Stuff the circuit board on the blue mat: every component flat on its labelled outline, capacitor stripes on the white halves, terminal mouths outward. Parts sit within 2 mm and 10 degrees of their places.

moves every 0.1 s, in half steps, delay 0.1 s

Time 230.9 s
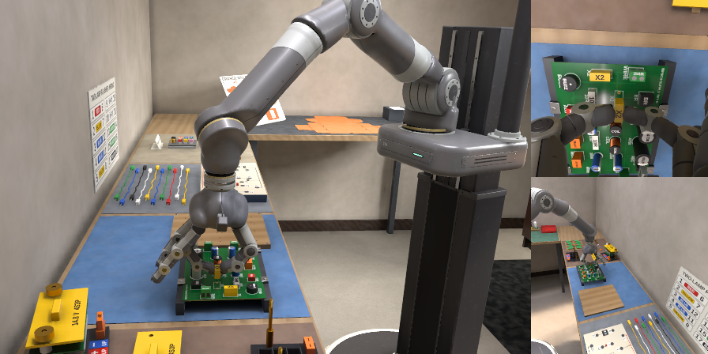C517 R476621477498600500401498490007t500483658i530613666m500514660r470611667e541495528

R502510500
R500512500
R500512500500498500500
R500510500
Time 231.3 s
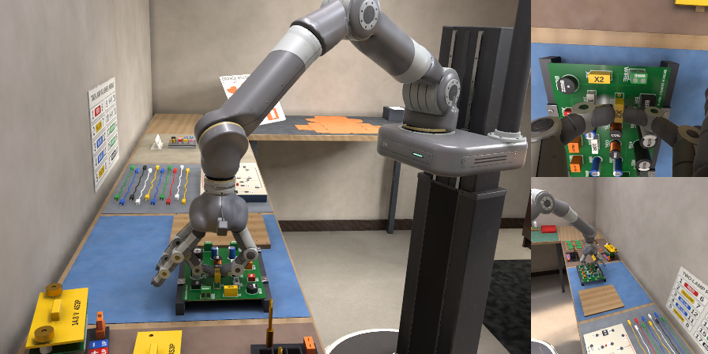C517 R476623477498600500401498490007t500483658i530613666m500514660r470611667e540496528

R500508500
R500506500
R500506502
hold
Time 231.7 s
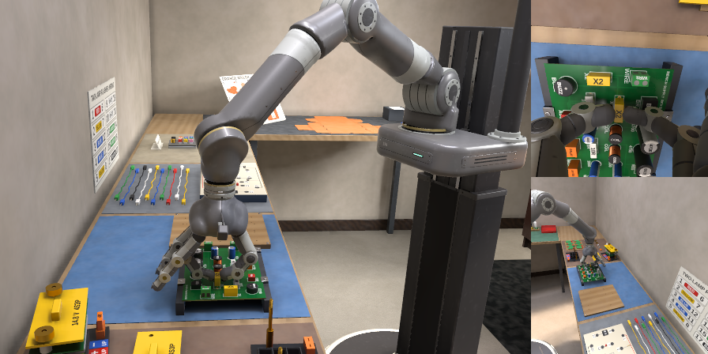C517 R476625477498600500401498489007t500483658i530613666m500514660r470611667e540497528

hold
R500500500
hold
hold
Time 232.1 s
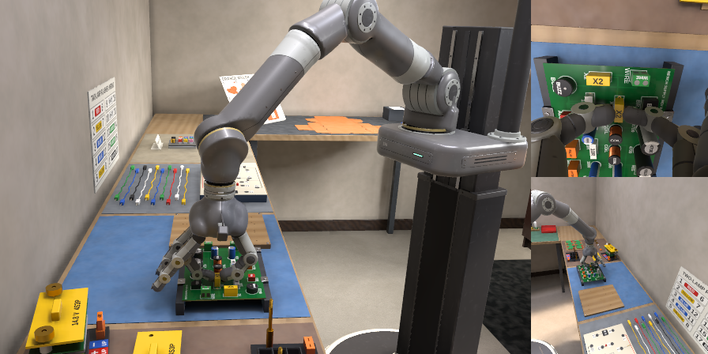C517 R476625477498600500401498489007t500483658i530613666m500514660r470611667e539497528

R500504500
R500506500m500498499r500499501
R500504500t500501500m500499500r500499500
Rt500499500m500501500r500501500
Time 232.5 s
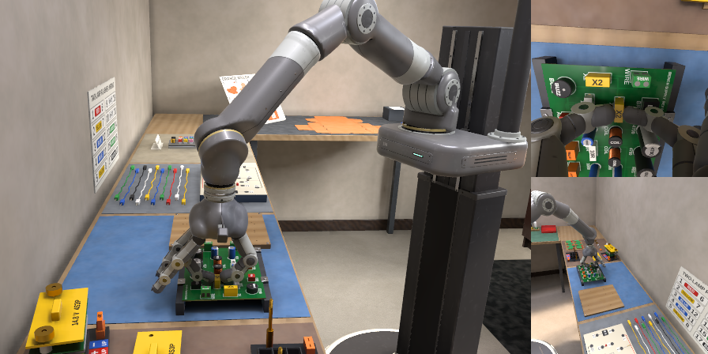C517 R476626477498600500401498489007t500483658i530613666m500514660r470611667e539498527

Rt500497500m500502500r500501499
Rt500496500m500503500
hold
Rt500499500i500503498m500503500r500504498
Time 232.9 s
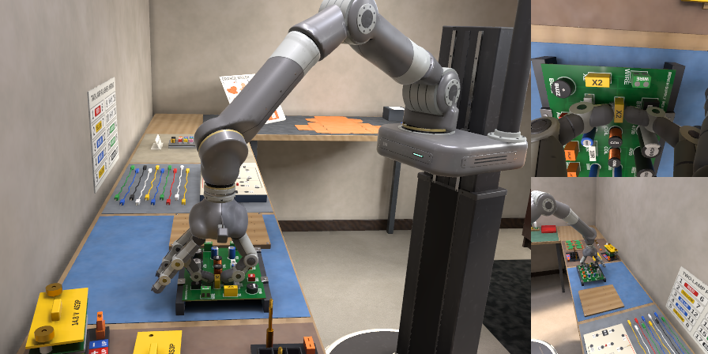C517 R476626477498600500401498489012t500480658i530613666m500516660r470611667e539498527

Ri500507495r500508495
Ri500507494m500501500r500508494
R500494500i500506495r500506494
R500484500r500505495
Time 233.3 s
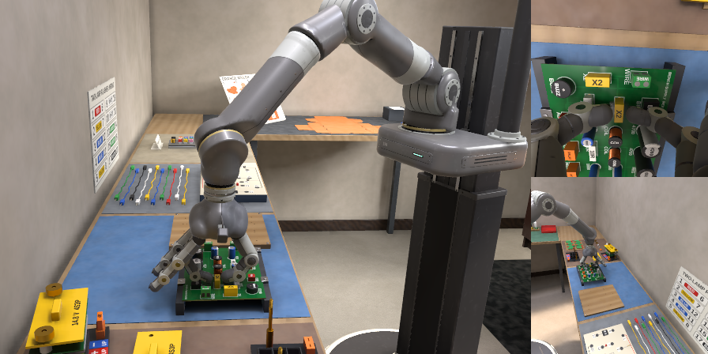C517 R476626477498600500401498489015t500480658i530618663m500518660r470619661e539498527

R502462504
R503444510t500496500i500504496m500504500r500503498
R506432527500500498500t500487501i500503497m500512500r500502499
R508428543500500496500i500503497
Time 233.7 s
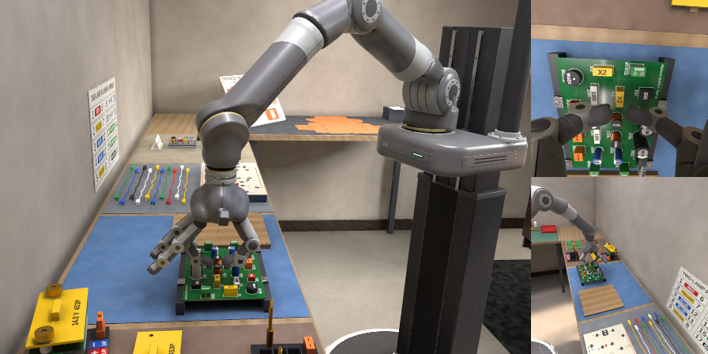C517 R476616479498600500401498489018t500478658i530622660m500520660r470624657e541493529

R508426545i500505496
R507426535t500496500
R505428516t500498499i500503497
R500430504
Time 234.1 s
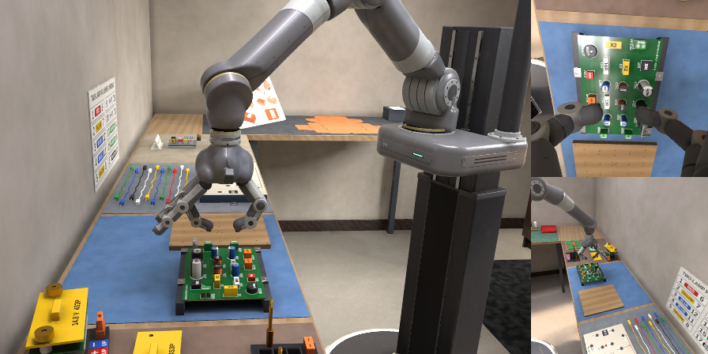C517 R478600487499600499401499489039t500468659i530625657m500530661r470625657e546480537

R498432500
R500438500
R500456500
R500478500
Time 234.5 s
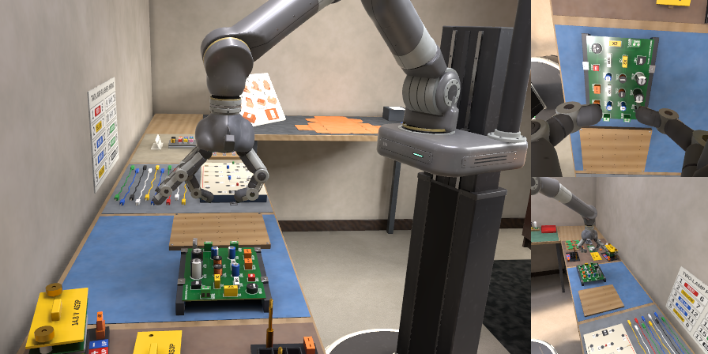C517 R478586488499600500401499489039t500467658i530625657m500530661r470624657e550474540

R500492500
R500498500500500498500
hold
hold
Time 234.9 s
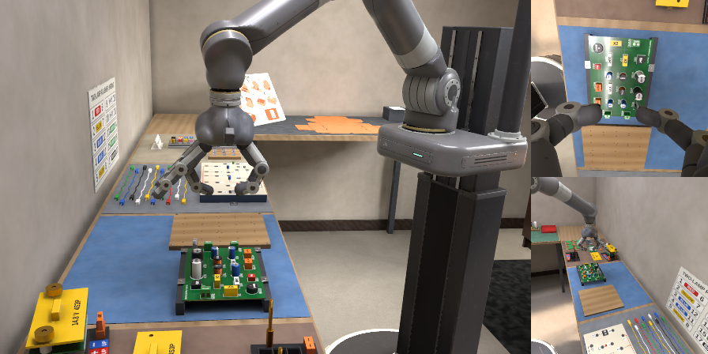C517 R478584488500600500401500489039t500467658i530625657m500530661r470624657e551473541

hold
hold
hold
hold
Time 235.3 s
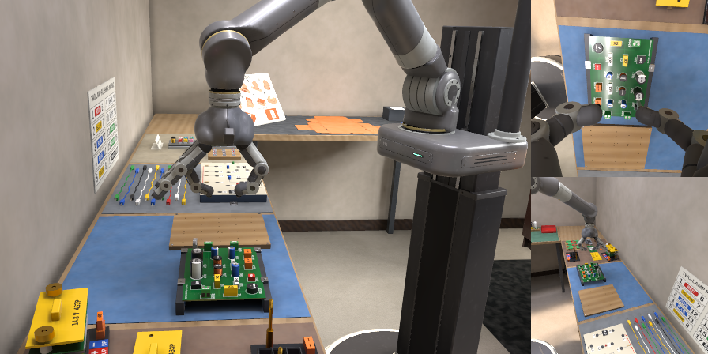C517 R478584488500600500401500489039t500467658i530625657m500530661r470624657e551473541

hold
hold
hold
hold
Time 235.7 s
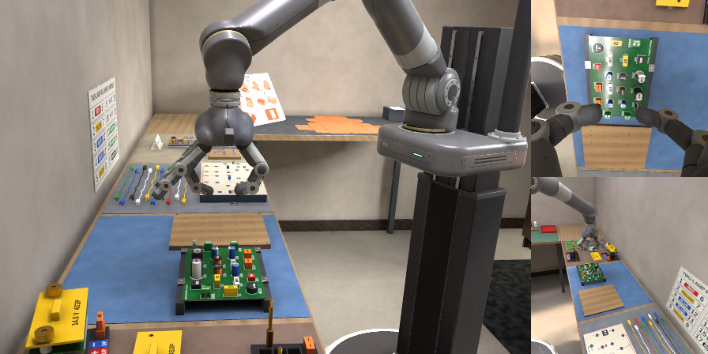C517 R478584488500600500401500489039t500467658i530625657m500530661r470624657e551473541

done
